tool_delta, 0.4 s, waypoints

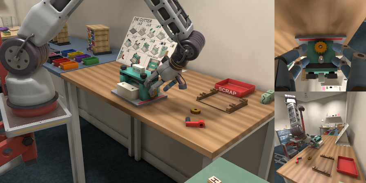R 76 382 975, -39 77 51, -80 0 -61, 53, tips 19 -34 146, 18 35 146, -18 35 146, -18 -35 147. Base. Camera 1279, 0 38 92, 100 0 0

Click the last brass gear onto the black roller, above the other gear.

R473487431501529497499t500500500i500500500m500499500r500500500 B500500500
